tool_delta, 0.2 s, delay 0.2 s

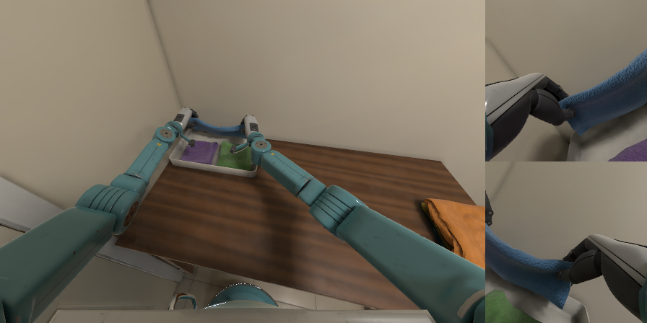R 2 440 592, -29 65 70, 12 -70 70, 4, tips 15 37 126, 21 55 127, 5 56 126. L -220 439 637, 16 71 69, -12 71 -70, 4, tips 15 -38 123, 21 -57 125, 4 -56 125. Base. Head 0 49. Camera 1354, 0 75 66, 100 0 0

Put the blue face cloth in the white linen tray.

R490482520505500502496t502525490i498483493m500492496 L498518522494499500496t502484494i499512495m501504497 E501500
